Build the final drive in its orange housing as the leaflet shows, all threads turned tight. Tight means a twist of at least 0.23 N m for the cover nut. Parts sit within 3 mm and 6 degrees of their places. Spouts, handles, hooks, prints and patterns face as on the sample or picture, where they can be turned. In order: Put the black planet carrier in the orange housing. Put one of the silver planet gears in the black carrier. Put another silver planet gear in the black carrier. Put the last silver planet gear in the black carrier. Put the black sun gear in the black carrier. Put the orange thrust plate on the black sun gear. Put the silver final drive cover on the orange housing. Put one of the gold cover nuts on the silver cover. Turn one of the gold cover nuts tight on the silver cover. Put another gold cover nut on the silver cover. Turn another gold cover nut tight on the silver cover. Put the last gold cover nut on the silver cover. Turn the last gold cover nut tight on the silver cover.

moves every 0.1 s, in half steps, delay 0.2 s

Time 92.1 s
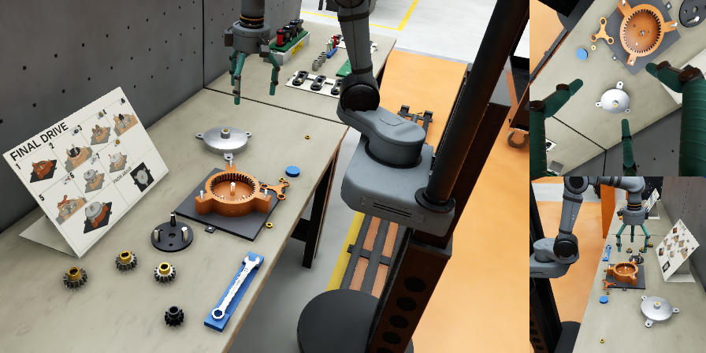C536 R504636533500600500462500408128e562555524

hold
B500505500
B500518500
B500533500
B501541501
B501538501
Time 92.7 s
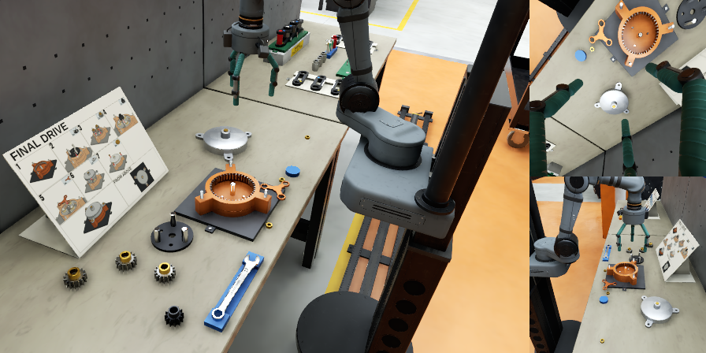C536 R502636527500600500462500408128e559555518

B500525500
hold
hold
hold
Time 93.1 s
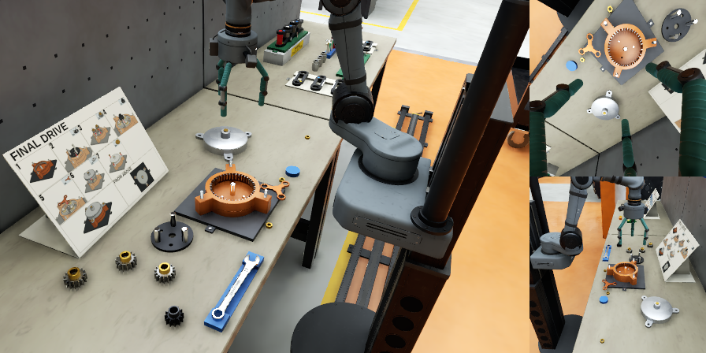C536 R496636515500600501462501408128e554555507

hold
hold
hold
hold
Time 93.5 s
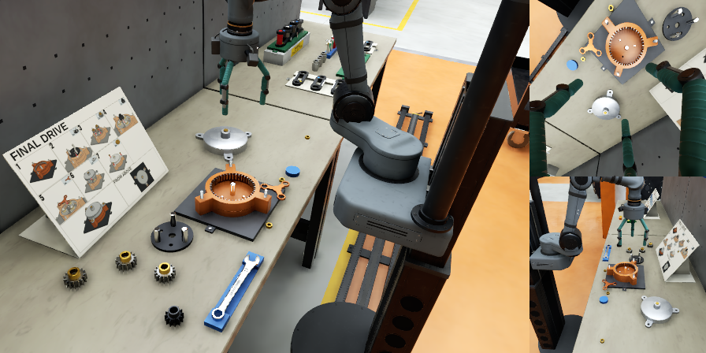C536 R497636516500600500462500408128e555555508

hold
hold
R488514480500504500486
R476528460500510500500
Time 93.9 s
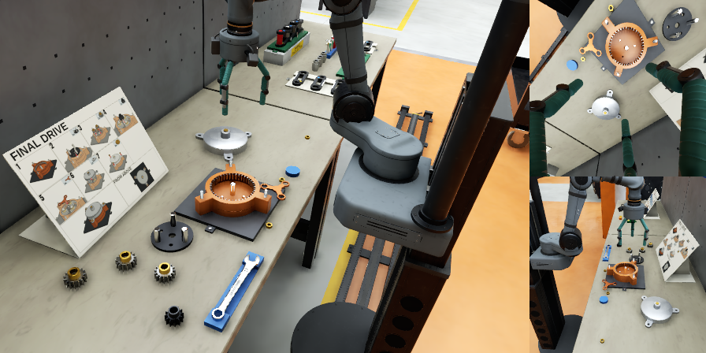C536 R497636516500600500462500408128e555555508

R463542440500514500500
R457550429500518500500
R456554425500518500500
R454554426500518502500
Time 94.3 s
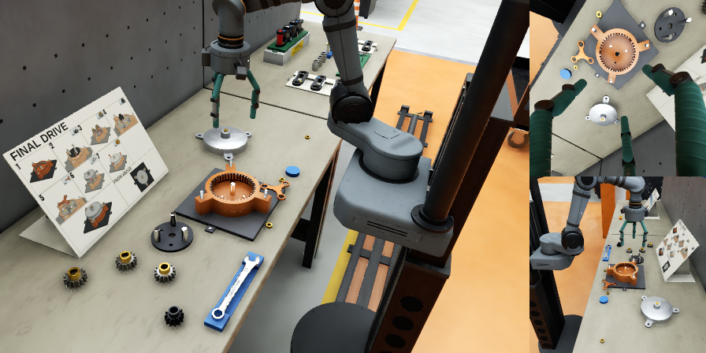C536 R490645505501600500453501412114e546557503

R454556426500520502500
R456556425498520502500
R455556428498518502500
R455556429498518502500
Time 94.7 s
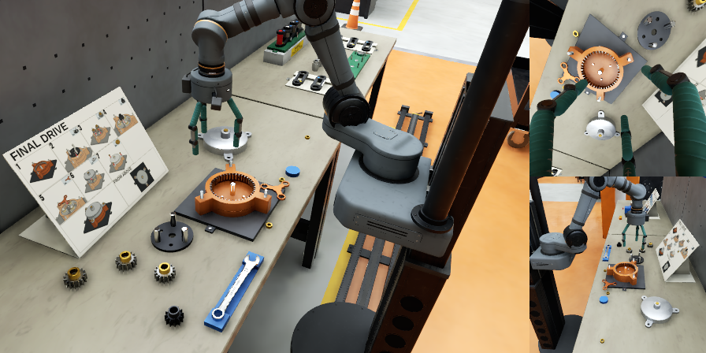C536 R480657488501600501440501420114e534561494

R455560428500518502500
R455560429500518502500
R457562429498518502500
R458564431498518502500
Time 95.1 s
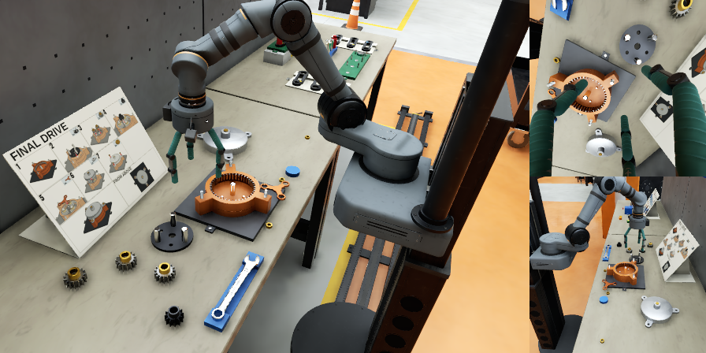C536 R470670473501600501430501429114e520569484

R458568435498518502500
R461568440498518502500
R473560458500516502500
R483546477501512504500
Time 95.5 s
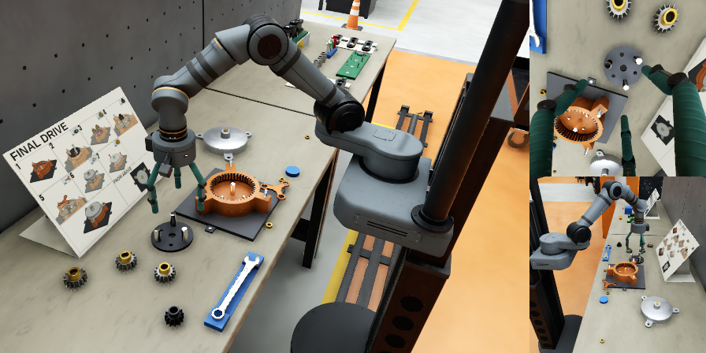C536 R462685458501600500420501439114e509580473

R492526491
hold
hold
R498498500
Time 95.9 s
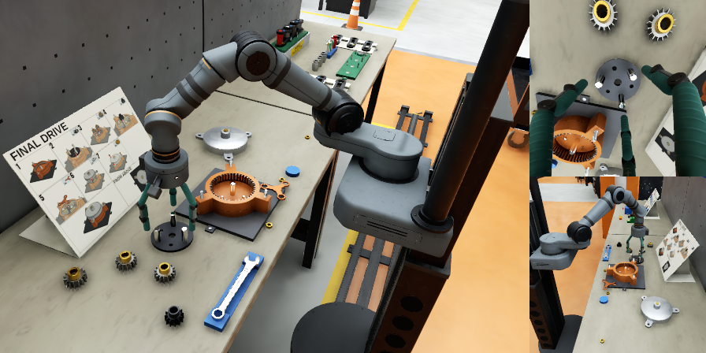C536 R460692455500600501417500444114e506584470

R498502500
R500508500
R500516502
R500526502
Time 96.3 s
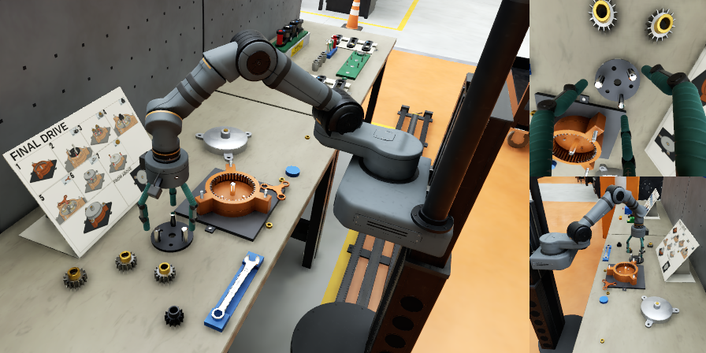C536 R459692455500600501417500444114e505584470

R500528502498500498476
R500518500
R500508500
hold
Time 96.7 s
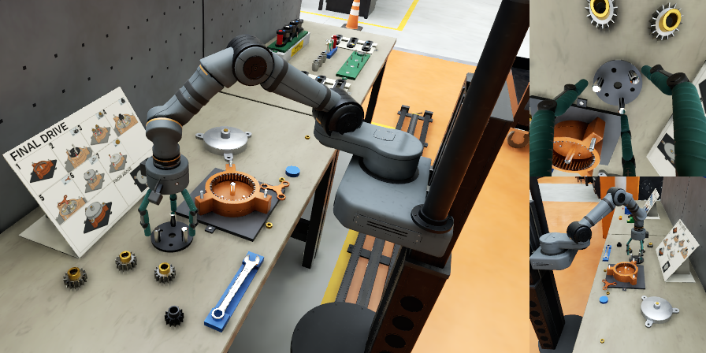C536 R459697455501600500417500444108e504587470

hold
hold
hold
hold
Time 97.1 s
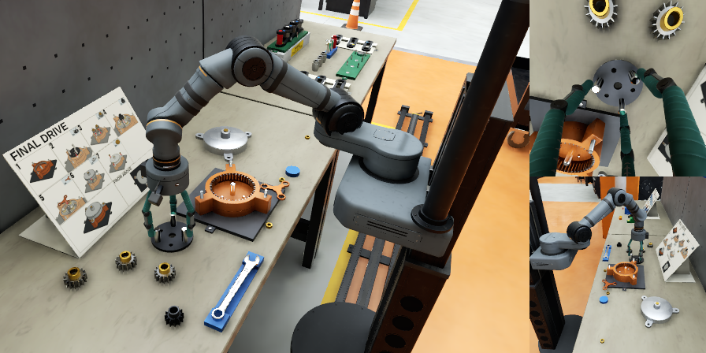C536 R460697455500600500417500444096e504587470

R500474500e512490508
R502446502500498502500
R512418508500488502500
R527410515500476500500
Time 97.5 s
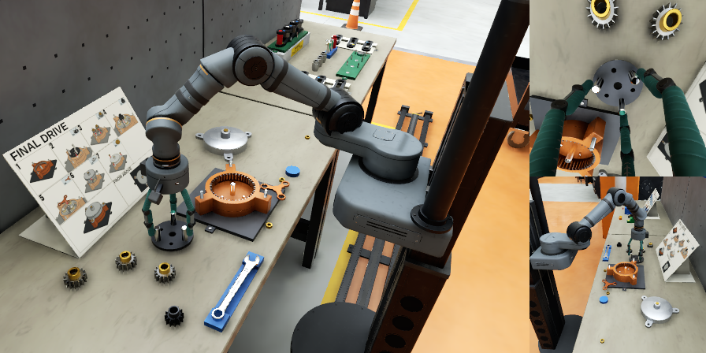C536 R459692455500600500418499443097e506585471

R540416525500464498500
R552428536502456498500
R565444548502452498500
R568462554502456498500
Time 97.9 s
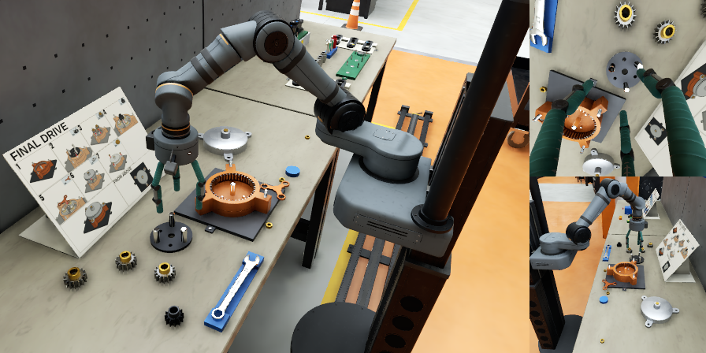C536 R467674460499600500434499425090e517572477

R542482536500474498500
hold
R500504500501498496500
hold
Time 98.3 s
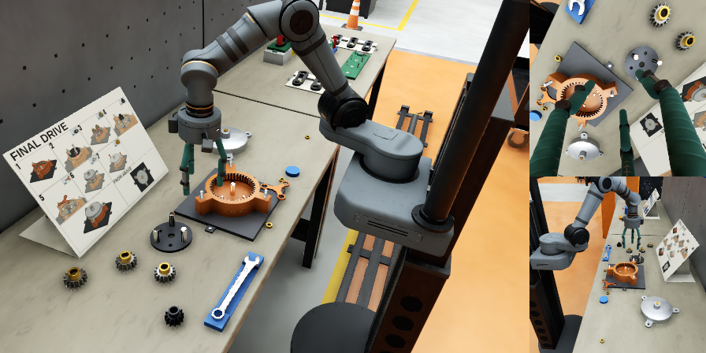C536 R477668468499600499451499413090e526566483

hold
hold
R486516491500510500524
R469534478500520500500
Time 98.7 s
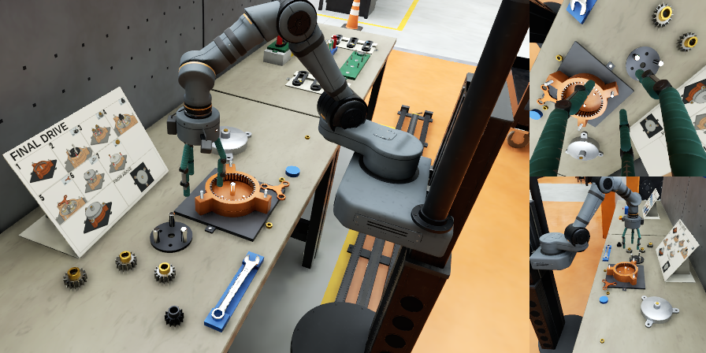C536 R477669468500600500452500412090e525566483

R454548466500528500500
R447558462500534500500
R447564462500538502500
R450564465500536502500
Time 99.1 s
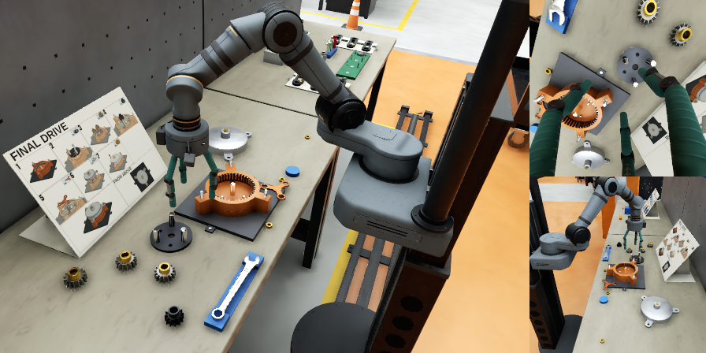C536 R468679461501600500435501424109e515574477

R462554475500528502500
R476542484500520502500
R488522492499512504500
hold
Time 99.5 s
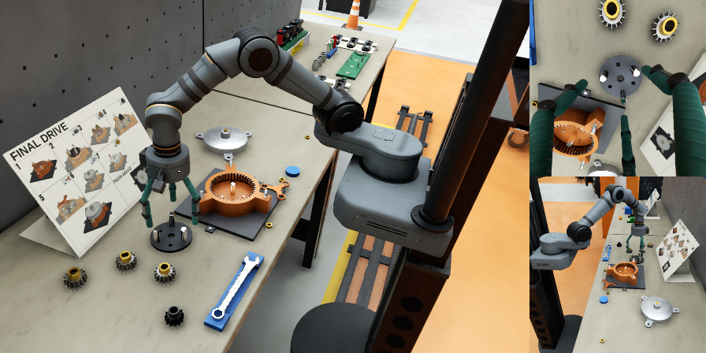C536 R460691456501600500420501440114e506584470

hold
hold
R500508498
R500518498
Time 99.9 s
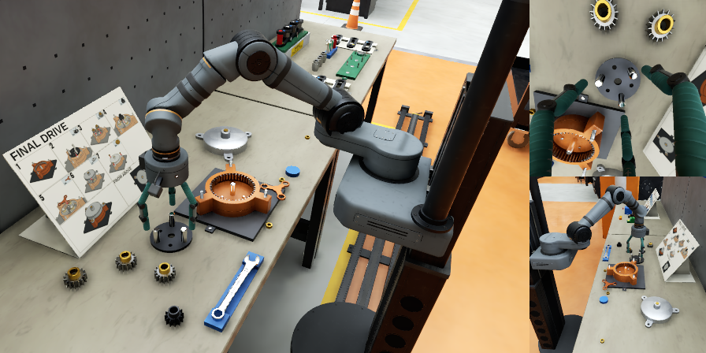C536 R459691455500600500419500442114e506584471

R500526500
R500528500500500500474
R500518500
R500506500
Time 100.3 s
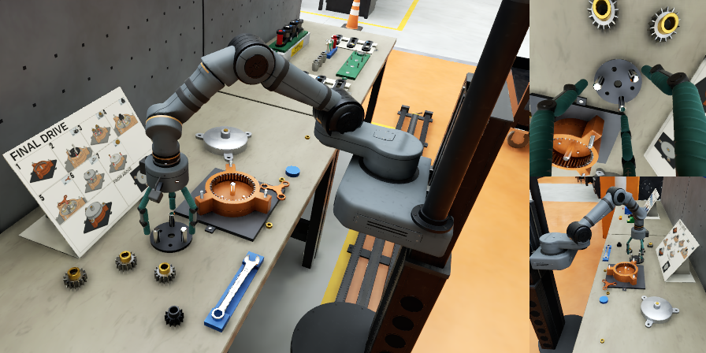C536 R459697455500600500419500442114e504587470

hold
hold
R500500500
hold
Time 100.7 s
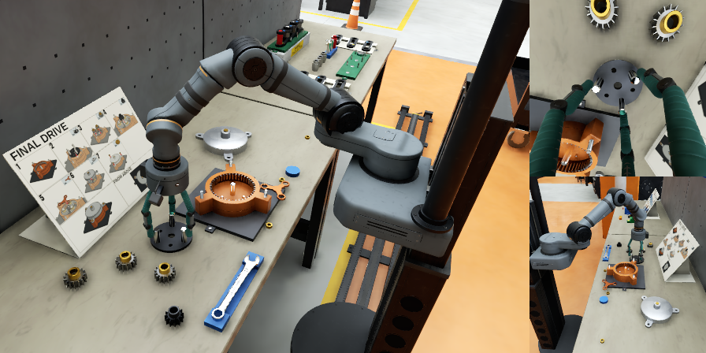C536 R459697455500600500419500442096e504587470

hold
hold
R500476500
R502446502500498500500
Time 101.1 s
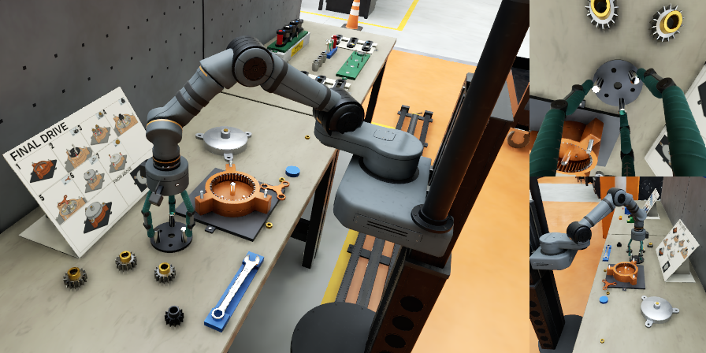C536 R459697455500600500419500442096e504587470

R511416506500488500500
R527400513500476500500
R542406524500464500500
R554420536500458500500
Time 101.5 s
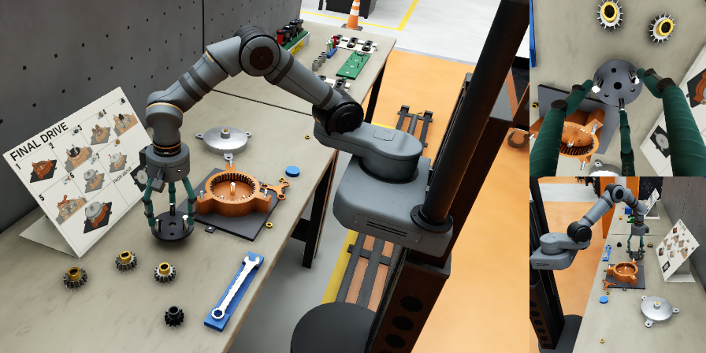C536 R462682457500600500425500434096e510578472

R565438550500456500500
R571454559500454498500
R573472567500454498500
R570486572502456498500
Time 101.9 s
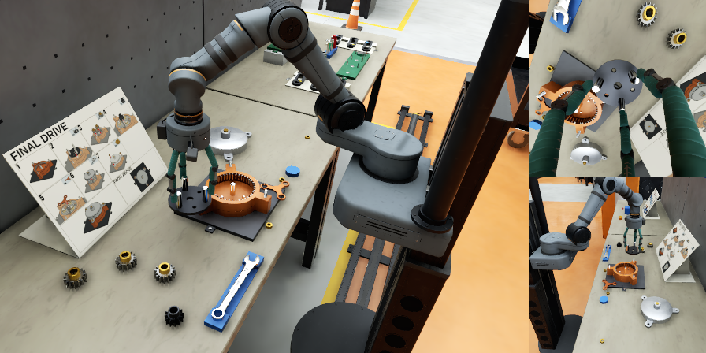C536 R475669466499600500451500413096e525566482

R566498576502456498500
R562508577500454498500
R557520580500454500500
R548530578502456500500
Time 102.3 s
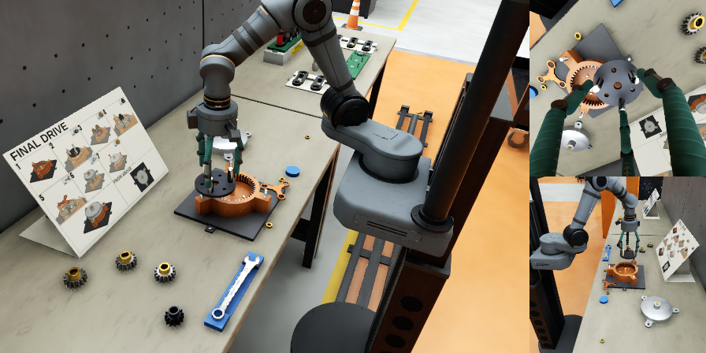C536 R489669482500600500484500401096e537561493

R532534557502466498500
R517532533502476498500
R507518513502486500500
hold
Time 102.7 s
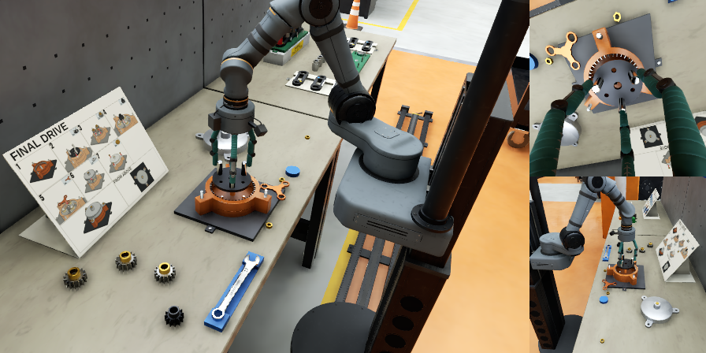C536 R497677495500600500511500401096e539561500

R502494500500500500500
hold
hold
R500496500
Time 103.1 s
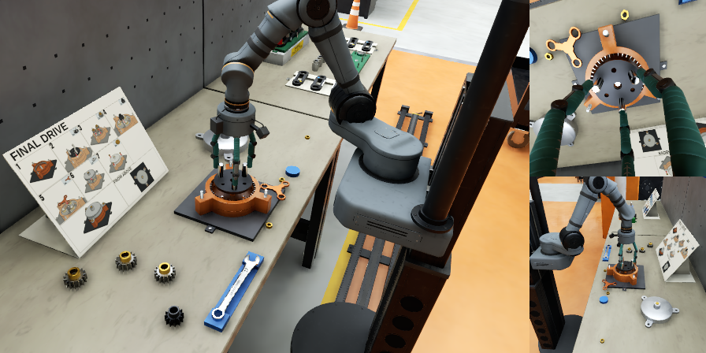C536 R497678496500600500513500401096e538562500

R500500500500502500500
R500504500
R500506500
R502506500
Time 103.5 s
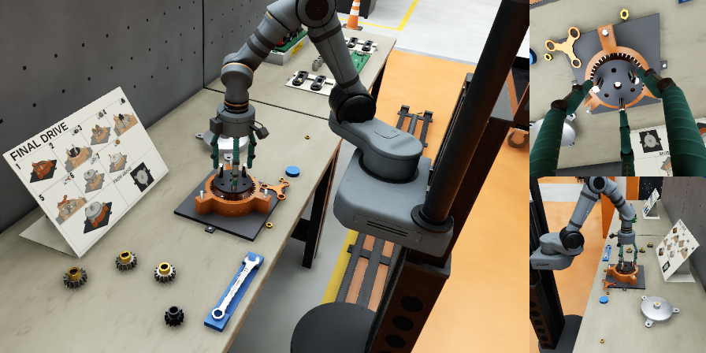C536 R497679496500600500512500401096e538562500

R502506498
R502506500
R500506500
R500506500
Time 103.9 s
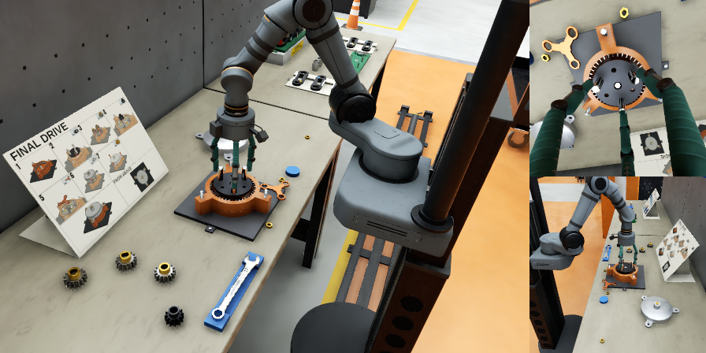C536 R497682496500600500512500401096e536563500

R502506500
R502506500
R502506500
R500506500
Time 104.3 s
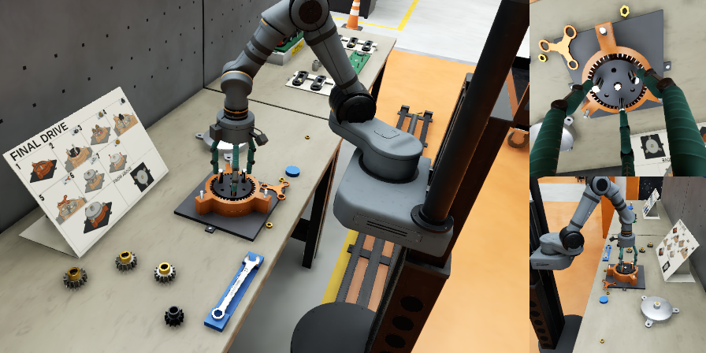C536 R497684496500600500512500401096e535564499

R500506500
R500506500
R502506500
R502506500
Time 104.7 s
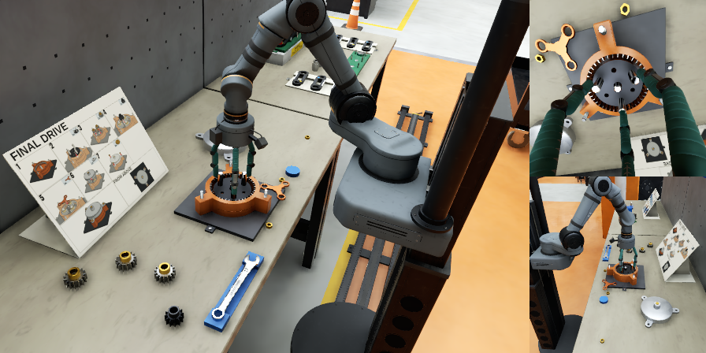C536 R497687496500600500512500401096e533565499

R500506500
R500506500
R500504500
R500500500
